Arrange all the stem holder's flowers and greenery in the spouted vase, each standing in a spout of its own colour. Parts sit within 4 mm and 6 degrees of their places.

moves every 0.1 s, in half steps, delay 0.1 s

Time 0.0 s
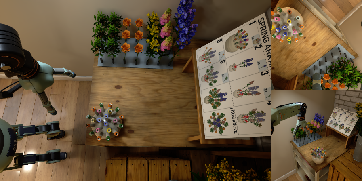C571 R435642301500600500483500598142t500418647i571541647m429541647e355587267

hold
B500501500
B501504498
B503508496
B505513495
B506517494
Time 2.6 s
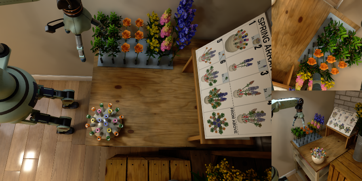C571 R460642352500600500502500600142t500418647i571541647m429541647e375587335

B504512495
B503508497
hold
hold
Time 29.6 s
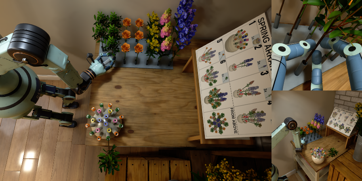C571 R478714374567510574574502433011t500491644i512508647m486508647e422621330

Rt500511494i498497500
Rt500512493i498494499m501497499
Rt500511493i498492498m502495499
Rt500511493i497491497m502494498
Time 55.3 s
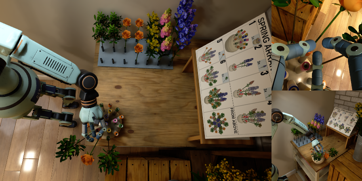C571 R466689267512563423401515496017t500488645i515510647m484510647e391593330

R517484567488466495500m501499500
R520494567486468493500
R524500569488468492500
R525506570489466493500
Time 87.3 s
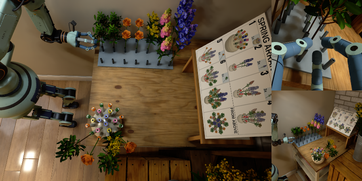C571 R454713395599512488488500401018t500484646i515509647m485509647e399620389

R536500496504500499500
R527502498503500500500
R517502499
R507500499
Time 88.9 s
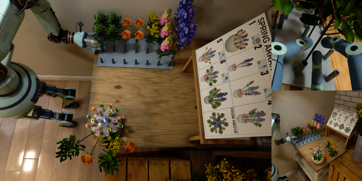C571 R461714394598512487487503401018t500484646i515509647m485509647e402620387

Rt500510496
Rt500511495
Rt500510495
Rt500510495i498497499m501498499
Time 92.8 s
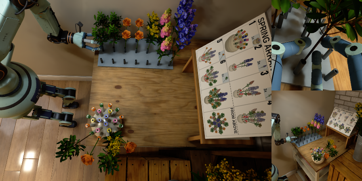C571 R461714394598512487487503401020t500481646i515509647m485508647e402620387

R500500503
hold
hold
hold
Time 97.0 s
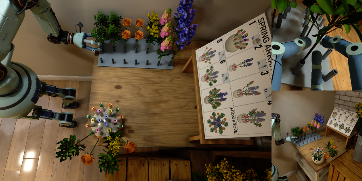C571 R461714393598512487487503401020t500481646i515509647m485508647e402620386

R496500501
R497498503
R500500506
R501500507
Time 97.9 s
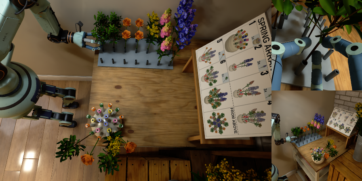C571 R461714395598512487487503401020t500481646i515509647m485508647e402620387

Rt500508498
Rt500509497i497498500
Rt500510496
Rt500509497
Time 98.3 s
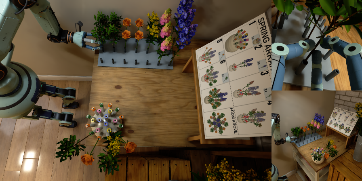C571 R461714395598512487487503401011t500490644i512508647m487508647e402620387

Rt500508497i499498500
Rt500508497i498496499m500498499
Rt500509496i498493498m499497499
Ri497491497m498496499
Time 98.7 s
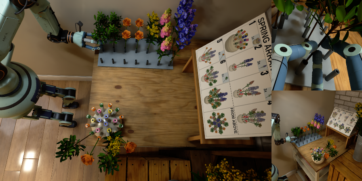C571 R461713395598512487487503401010t500494644i512509647m486509647e402620387

Ri496491497m499495499
Rm499493498
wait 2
R502488499
R502474499
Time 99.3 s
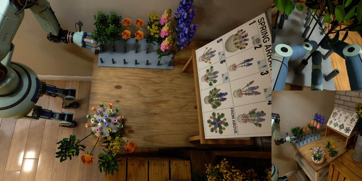C571 R461713395598512487487503401010t500493644i511509647m485508647e401619387

R502460499
R500452500
R499452498
R500458494
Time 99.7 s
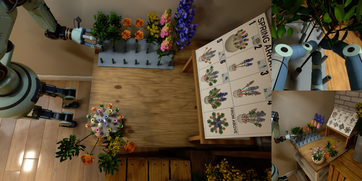C571 R461703394598512487487503401010t500493644i511509647m485508647e397611381

R500464479500502503500
R501468457498506507500
R506472432499512511500
R513474413499516514500
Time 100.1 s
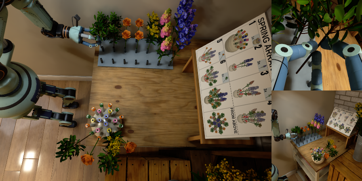C571 R462696385597517483482501402010t500493644i511509647m485508647e393603371

R523478403499518517500
R530480402498520520500
R538480405498520520500
R542480407498518520500
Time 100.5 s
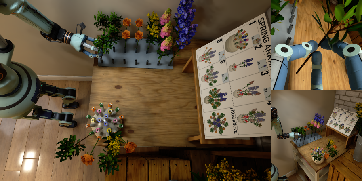C571 R468692364591529469469497405010t500493644i511509647m485508646e388594356

R545480407498518520500
R546478409500516518500
R546478409499516517500
R546478409499514517500
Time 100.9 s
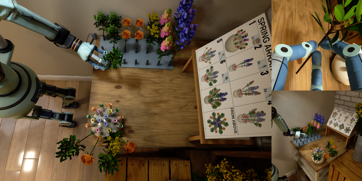C571 R478688343581541458458491410010t500493644i511509647m485508646e384590345

R545478407499514517500
R542480404499514517500
R542482404499512514500
R541486406500510513500
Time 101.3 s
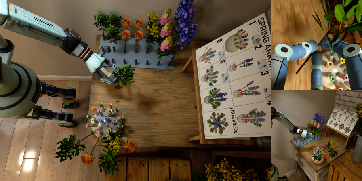C571 R488684322571550451451484414010t500493644i511509647m485508646e384590340

R540488404500510513500
R538488403500510513500
R537492401502508512500
R537496401503506510500
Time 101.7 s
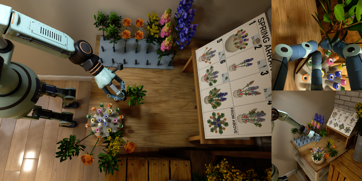C571 R496682301563557447447480417010t500493644i511509647m485508646e389592335

R537498401505506509500
R535502405504504507500
R529506413501502504500
R524510425501502504500
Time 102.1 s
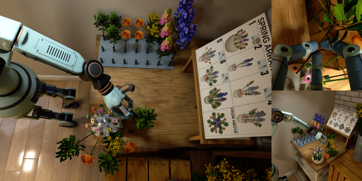C571 R504683280557562447446480418010t500493644i511509647m485508646e396597329

R516512447
R507512471
R501508489
hold
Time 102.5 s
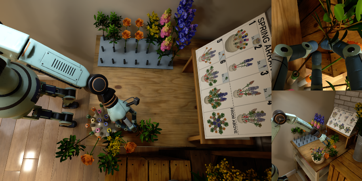C571 R506685273556563447446479419010t500493644i511509647m485508646e399599325

R500500500
hold
hold
R498502501497498500500
R498502504494496500500
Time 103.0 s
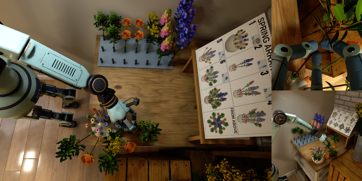C571 R506685272556563446446479419010t500493644i511509647m485508646e399599325

R497502505493496498500
R497504505493496498500
R495506504
R494508502
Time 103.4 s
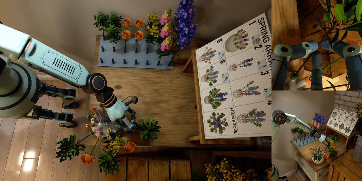C571 R505686273559560445448476418010t500493644i511509647m485508646e399599326

R494510502
R494510502
R494508502
R494508502
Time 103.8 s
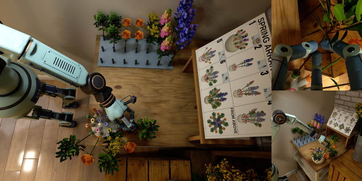C571 R504688274559560445448476418010t500493644i511509647m485508646e399599326

R493510501
R493510501
R494508502
R494508502
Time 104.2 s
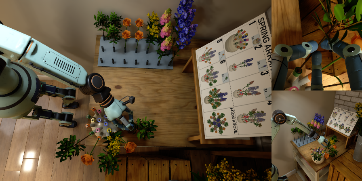C571 R503690274559560445448476418010t500493644i511509647m485508646e399599326

R494508502
R494508502
R494510502
R493510501
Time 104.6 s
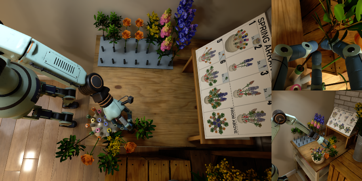C571 R501692275559560445448476418010t500493644i511509647m485508646e399599326

R493508501
R494508502
R494508502
R494508502
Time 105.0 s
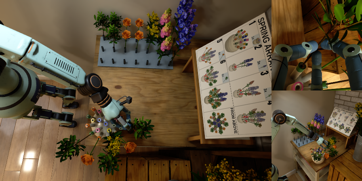C571 R500694275559560445448476418010t500493644i511509647m485508646e399599326

R494508502
R494510502
R494510502
R494508502
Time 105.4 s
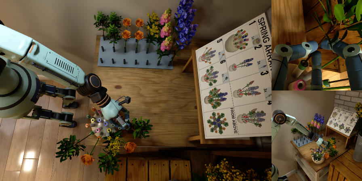C571 R498695276559560445448476418010t500493644i511509647m485508646e400599326

R494508502
R500500500
hold
Rm501499501
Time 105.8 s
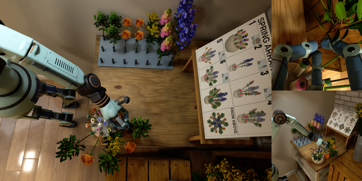C571 R498696276559560445448476418010t500493644i512509648m486508646e400599326

Rm503498500
Rm503498500
Rm503496500
Rt500506497i497494498m502497500
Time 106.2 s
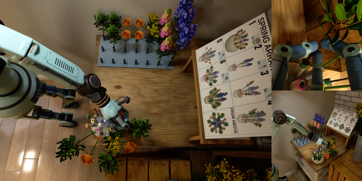C571 R498696276559560445448476418009t500493644i512509648m487509647e400599326

R500500497t500502499i499498499m500499499
Rt500499500i501501500m498501499
R499500498t500497500i503501500m496502499
Rt500497500i503501500
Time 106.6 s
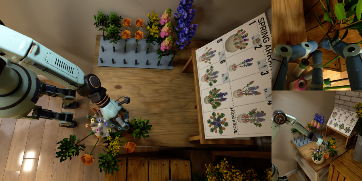C571 R498696276559560445448476418012t500492645i513510648m486510647e400599326

hold
Rm501500500
Rt500496501i500499499m502498500
R498496501t500495501
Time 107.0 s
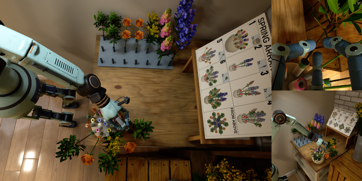C571 R498696275559560445448476418017t500489645i515510648m484511647e399599326

R491490508t500495501i500498499
R487484516t500497501
R487484522500498500500i500499500
R491486533497496497500
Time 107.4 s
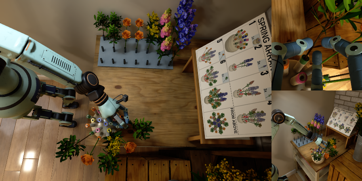C571 R496693278559560446449476418018t500484646i515509647m485509647e396597328

R501490554496490493500m500499500
R511494572495484488500
R521500584494476484500
R528504592493470482500
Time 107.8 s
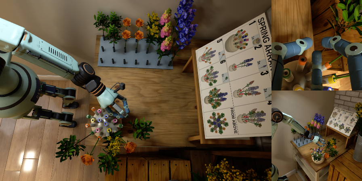C571 R498691293570552451457477413018t500484646i515508647m485508647e395595331

R528508589496468483500
R527510582500466484500
R525514576501464486500
R522516570501464489500
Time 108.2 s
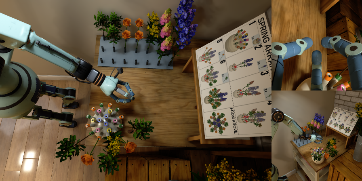C571 R504693312585542470476479405018t500484647i515508647m485508647e398597334

R521518569504462492500
R520518567506462492500
R518520565508464494500
R517518564508464494500
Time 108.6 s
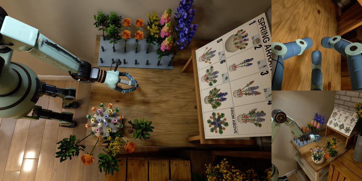C571 R508697328592538495502484401018t500484647i515508647m485508647e402601333

R513518562509462495500
R513516559510462497500
R512514558510464497500
R511512556510464497500
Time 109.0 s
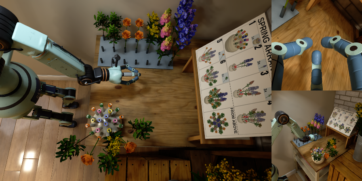C571 R511700343591534523528490404018t500484646i515508647m485508647e407605332

R512512555510464497500
R512512552510464497500
R511510548510464497500
R510508546509462498500
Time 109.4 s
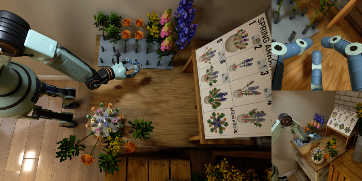C571 R513702356582530548552496414018t500484646i515508647m485508647e414611330

R509510545509462498500
R509510539509464498500
R510510536509464498500
R510512534507464496500
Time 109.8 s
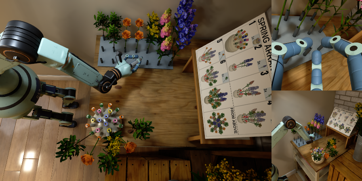C571 R514704366566525571573501432018t500484646i515508647m485508647e420619328

R509514532507462496500
R508514528509464498500
R506516526510464497500
R504518523510464497500
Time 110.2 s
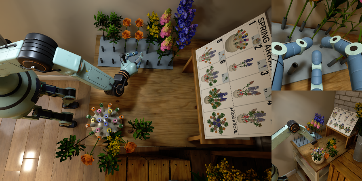C571 R515707373544519588589503454018t500484646i515508647m485508647e428632326

R502520522512464498500
R498520520512466498500
R494520518510470499500
R493518516507474499500
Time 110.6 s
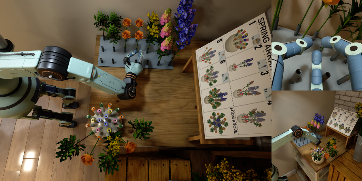C571 R514711378521512597598504479018t500484647i515508647m485508647e435648326

R496514517504482499500
R497508513504490499500
R498502507
hold
